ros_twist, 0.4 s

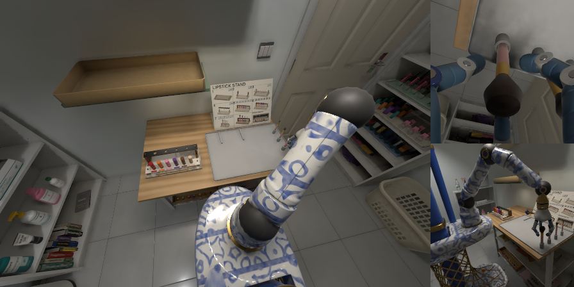R 365 -393 114, 0 0 -100, 98 -17 0, 41, tips 0 -28 147, 25 14 147, -25 15 147. Base. Head -11 54. Camera 12 136 770, 58 -12 -80, -20 -98 0

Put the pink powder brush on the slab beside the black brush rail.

twist: {linear: {x: 0.001, y: -0.001, z: -0.009}, angular: {x: 0.00, y: 0.00, z: 0.00}}
gripper: {position: 0.026}
thumb: {thumb_x: 0.000, thumb_y: 0.014, thumb_z: 0.000}
index: {index_x: -0.009, index_y: -0.005, index_z: 0.000}
middle: {middle_x: 0.009, middle_y: -0.004, middle_z: 0.000}
cmd_vel: {linear: {x: 0.000, y: 0.000}, angular: {z: 0.000}}
head: {pan: 0.00, tilt: 0.00}
